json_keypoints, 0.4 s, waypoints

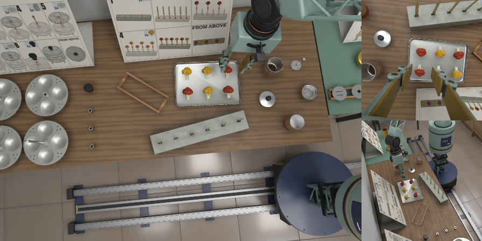R 571 -605 943, 10 10 -99, 99 -12 9, 58. Base. Camera 789 -314 1807, -1 -13 -99, -99 10 0
{"arm": {"points": [558.4, -617.4, 1062.1, 532.0, -600.0, 939.9, 609.3, -609.8, 946.9]}, "base": [0.0, 0.0, 0.000]}

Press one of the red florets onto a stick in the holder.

{"arm": {"points": [570.4, -653.0, 1021.7, 533.7, -628.7, 903.4, 611.6, -635.7, 903.6]}, "base": [0.2, 0.0, 0.000]}
